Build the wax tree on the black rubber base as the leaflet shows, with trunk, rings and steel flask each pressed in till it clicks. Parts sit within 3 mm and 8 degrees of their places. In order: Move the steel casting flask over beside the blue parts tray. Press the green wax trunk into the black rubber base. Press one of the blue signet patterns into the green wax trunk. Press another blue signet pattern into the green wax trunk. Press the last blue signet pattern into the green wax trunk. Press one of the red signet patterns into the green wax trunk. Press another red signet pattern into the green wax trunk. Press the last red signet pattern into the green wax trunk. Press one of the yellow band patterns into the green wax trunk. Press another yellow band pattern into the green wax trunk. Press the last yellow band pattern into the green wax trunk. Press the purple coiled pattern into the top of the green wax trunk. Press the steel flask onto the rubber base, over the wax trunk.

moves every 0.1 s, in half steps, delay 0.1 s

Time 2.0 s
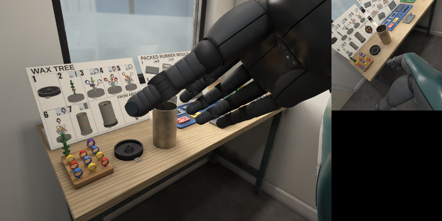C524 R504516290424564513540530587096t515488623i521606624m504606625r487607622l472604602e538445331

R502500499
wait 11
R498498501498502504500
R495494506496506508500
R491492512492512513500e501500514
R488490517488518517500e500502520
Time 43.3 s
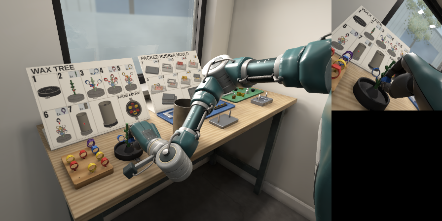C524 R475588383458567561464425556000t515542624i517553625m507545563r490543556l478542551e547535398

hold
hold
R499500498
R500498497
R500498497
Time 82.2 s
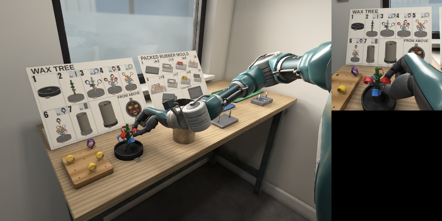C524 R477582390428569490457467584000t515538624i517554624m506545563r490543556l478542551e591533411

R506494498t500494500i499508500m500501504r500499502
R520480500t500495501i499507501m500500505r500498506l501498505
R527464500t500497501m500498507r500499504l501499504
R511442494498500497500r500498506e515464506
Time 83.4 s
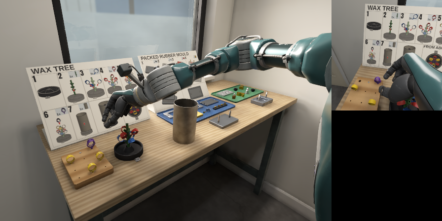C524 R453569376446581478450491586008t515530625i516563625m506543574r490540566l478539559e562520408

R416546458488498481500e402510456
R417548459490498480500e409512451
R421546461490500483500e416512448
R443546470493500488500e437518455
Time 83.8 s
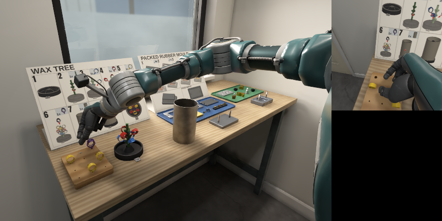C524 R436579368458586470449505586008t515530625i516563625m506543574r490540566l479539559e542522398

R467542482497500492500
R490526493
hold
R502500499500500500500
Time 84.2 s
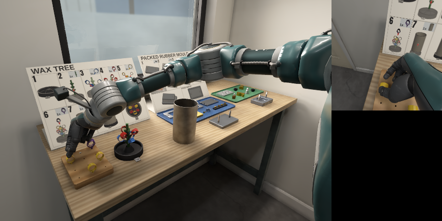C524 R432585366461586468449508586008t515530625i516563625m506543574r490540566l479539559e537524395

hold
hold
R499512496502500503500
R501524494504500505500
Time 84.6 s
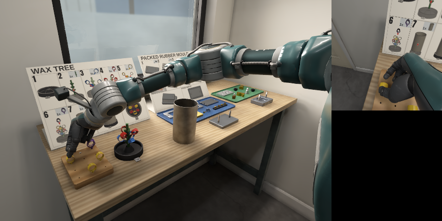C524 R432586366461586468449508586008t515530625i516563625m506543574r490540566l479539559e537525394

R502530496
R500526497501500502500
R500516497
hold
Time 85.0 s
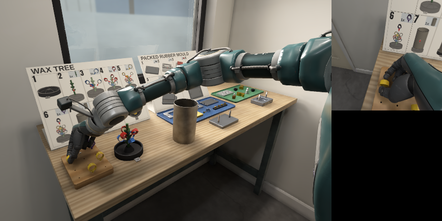C524 R432591366460586469449506586008t515530625i516563625m506543574r490540566l479539559e537529394

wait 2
Rt500504499i500498500
Rt500507499i500496500
Rt500506500i500496500
Ri500495500
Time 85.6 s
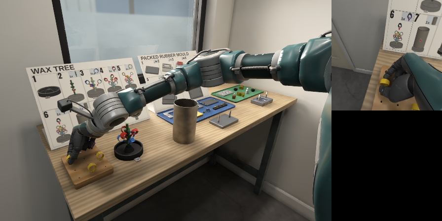C524 R432591366460586469449506586003t515535624i516561625m506543574r490540566l479539559e537529394

Rt500503500i500495500
Rt500505500i500495500
Ri500495500
Rt500504500i501495500
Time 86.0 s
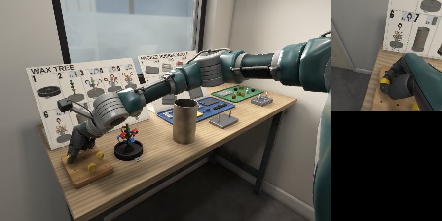C524 R432591366460586469449506586000t515539624i516555626m506543574r490540566l479539559e537529394

Rt501503499i501496499
Rt501509497i502491497m500500498r500500498l500500499
Rt502515494i502486494m500500497r500500497l500500497
Rt502515494m500500497
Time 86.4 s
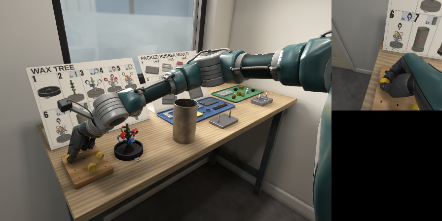C524 R432591366460586469449506586000t515541624i517553626m506543573r490540565l479539559e537529394

Ri502487495m500500497r500500497l501501497
Rm500500497r500500497
Rm500500497l501501498
Ri503486494m500500497r500500497l500500498
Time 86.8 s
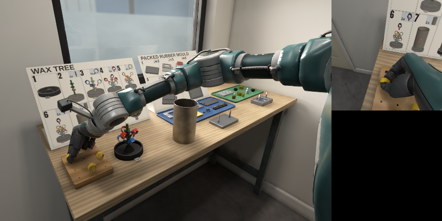C524 R432591366460586469449506586000t515542624i517552625m506543569r490540561l479540555e537529394

Rm500500497l500500498
R500494497m500500497r500501497l500500498
R503470500500500497500m500500497l500501498
R508446504502500493500e498460507
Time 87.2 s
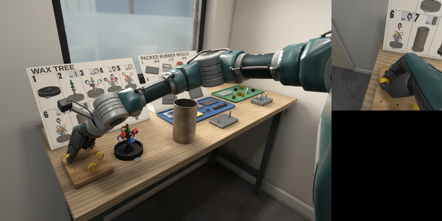C524 R432591366460586469449506586000t515542624i519551625m507544565r490541558l479541553e538528394

R521444514504500482500m500501498r499501499l500501499e499448508
R535458526506500468500l500501499e500444507
R541468534506500461500m500501499r500501499
R542470533507500460500r500501499
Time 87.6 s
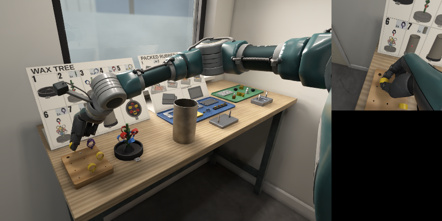C524 R437581370474592472450512586000t515542624i519551625m506544563r490542557l478542551e538517396

R542472533507500460500
R541472532507500460500r500501499
R542474533506500461500
R541474532506500461500
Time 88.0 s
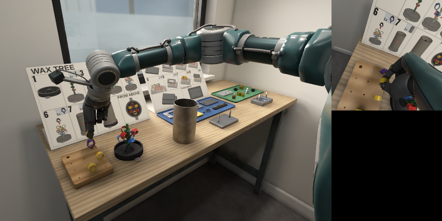C524 R447575378501597476455521587000t515542624i519551625m506545563r490543556l478542551e537510395

R542476533507500460500
R544478532508498461500e484474485
R546496525506498471500
R543512518503500480500
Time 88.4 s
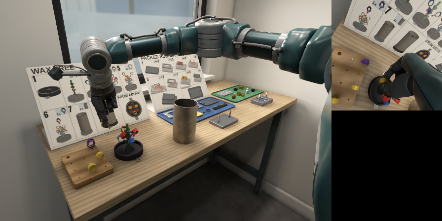C524 R457571385527594481462529588000t515542624i519551625m506545563r490543556l478542551e535505393

R530516510
hold
R502500496502500499500
hold
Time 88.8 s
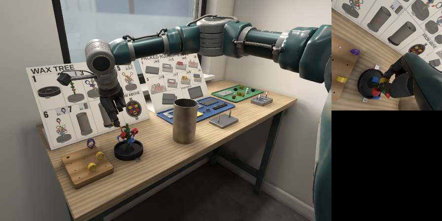C524 R462573387533593481464531588000t515542624i519551625m506545563r490543556l478542551e536506394

hold
R504504499504502499500
R510510500507502500500
R513512498507502500500
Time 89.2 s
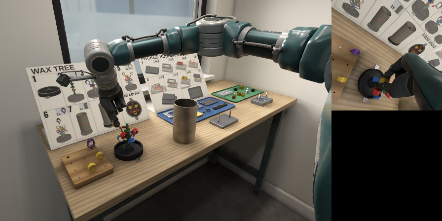C524 R463574387533593483465529589000t515542624i519551625m506545563r490543556l478542551e536506394

R512510499
R506506498
hold
hold
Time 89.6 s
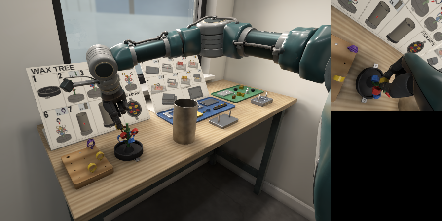C524 R465576388533593484465527590000t515542624i519551625m506545563r490543556l478542551e537507395

hold
R506502498
R509506498
hold
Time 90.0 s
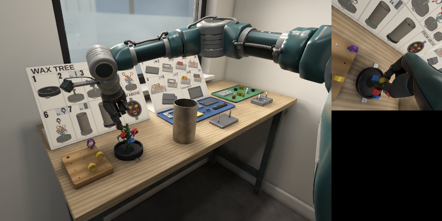C524 R465576388533593484465527590000t515542624i519551625m506545563r490543556l478542551e537507395

Rt501514495
hold
hold
R500500497
R498498497
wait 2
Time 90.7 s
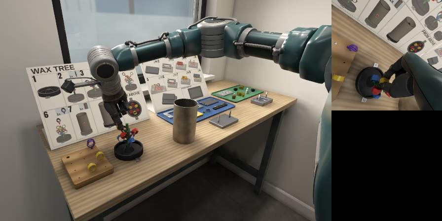C524 R465576388533593484465527590000t515542624i519551625m506545563r490543556l478542551e537507395

Rt501510496i500490496
R500500497t500504499i499497499
Rt500499500i500501500
Rt500499500
Rt500498500i500501500
Rt500497500i500502500
R500498497t500494500i500506500m500500502r500499501l500499501
R498494497t500491500i498507500m500499506r500499502l500500503
R484480495i497506500r500498506l500499504
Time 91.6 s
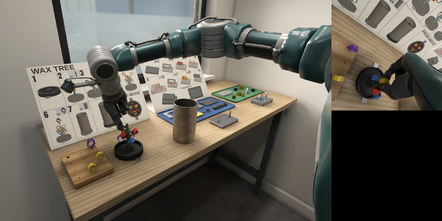C524 R465576388533593484465527590000t515536624i519556625m506545564r490542556l478542551e537507395

R470468490500500503500t500497500i497504500m500500506r500499504l501498506
R463474480497500512500i499502500m500500506
R465488474495500524500i499501500r500500502l500499502
R474504469494500529500l500500502
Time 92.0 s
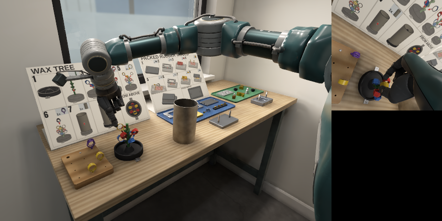C524 R459572385528595483464527589006t515531624i516562625m507544572r490541561l479540557e535506393

R482512469495498534500r500500502e520506517
R486518465494498535500m500500501r500500502e526512521
R487516460492498536500r500500502l501499501
R489518456492498536500r500500502
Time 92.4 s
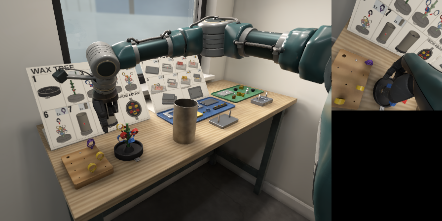C524 R454575379505598479457521588006t515531624i515562625m507544574r490541564l478540559e540509397

R494518452494498535500r500500502
R498518447494500535500
R503518443494500535500
R505520439494498535500
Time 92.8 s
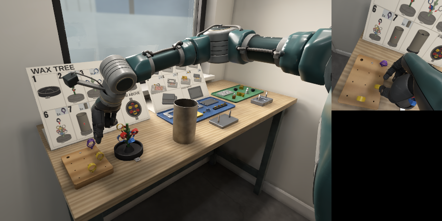C524 R451578369481595475452513587006t515531624i515562625m507544574r490541566l479539560e544515400

R504520442495498534500
R504528452495498526500e508540501
R503532468496498518500e503532498
R502524483
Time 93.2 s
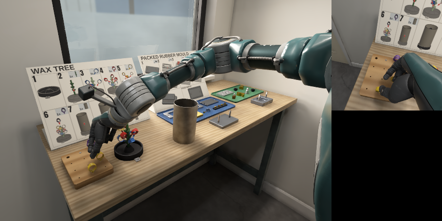C524 R451583358462588471448506586006t515531624i515562625m507544574r490541566l479539560e546522401

R500508493500500503500
hold
hold
R502512499497502500500
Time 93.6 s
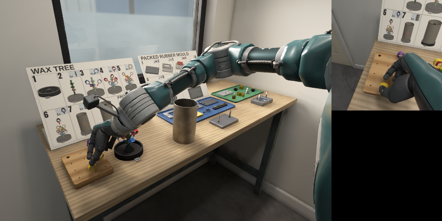C524 R451585357460587470448505585006t515531624i515562625m507544574r490541566l479539560e546524401

R503526500
R503532500497502500500
R502526499
R500516497
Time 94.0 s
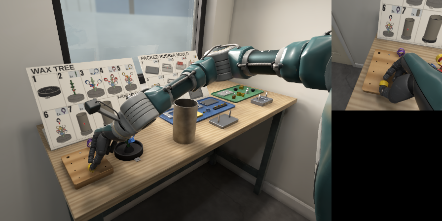C524 R451590357460586469449507586006t515531624i515562625m507544574r490541566l479539560e547527400

hold
hold
hold
Rt500504500i500496500
hold
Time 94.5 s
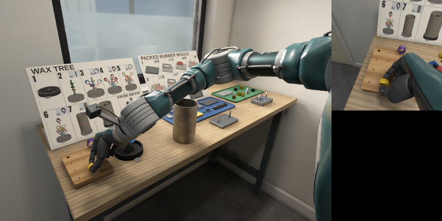C524 R451591357459586469449507586005t515532624i515561625m507544574r490541566l479539560e547528400

Rt500504500i500495500
Rt500504500i500495500
Ri500495500
Rt500503500i501495500
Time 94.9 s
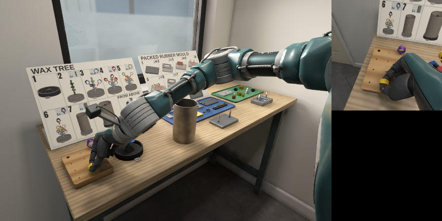C524 R451591357459586469449507586000t515537624i516555626m507544574r490541566l479539560e547528400

Rt500504500i500495499
hold
Rt500501500i500499500
Rt501505498i501494498m500500499l500500499
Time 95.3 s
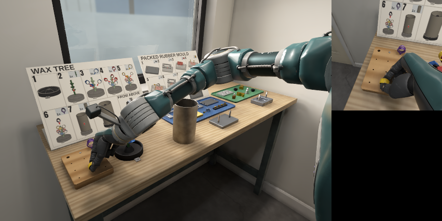C524 R451591357459586469449507586000t515539625i516553626m507544574r490541566l479539560e547528400

Rt501510496i502488495m500500497r500500497l500500498
Rt502514495i503485494l501500497
Rt502514495m500500497r500500497
R500486497t502513495m500500497r500500497l501501497
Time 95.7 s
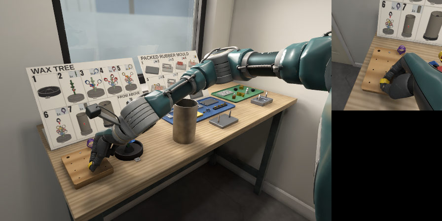C524 R451591357459586469449507586000t515540624i518550625m507544571r490540563l479539557e547528400

R502464499m500500497e502476506
R511450504506500505500m500500497r500500497l500500498e507468510
R526454515518500511500m500500497r500500497l500500498
R541466524526500518500m500500497l500500498
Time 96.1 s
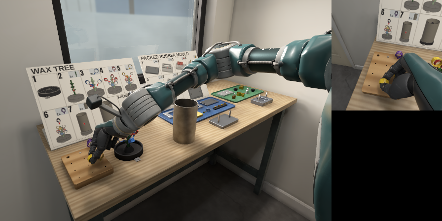C524 R454583359456586474449500586000t515540624i519550625m507544567r491540560l479539554e549523402

R546474528528502521500m500500497r499501497l500501498
R545478527528502521500m500500497
R544480525529500518500t502513496m500501498l500501499e534498515
R544480525529500518500t503513496m500501498r500501499l500501499e532496513
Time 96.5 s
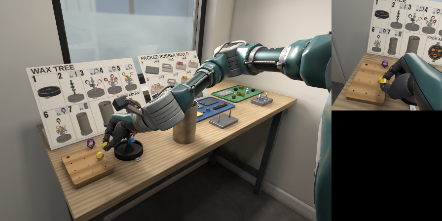C524 R463578366444582492452475584000t515540624i519550625m507544564r490541557l479540552e557523406

R545480527530502520500
R545480527530502520500t503513495r500501499l500501499
R545482527528500521500r500501499
R543482528528500521500t503514495e541506512
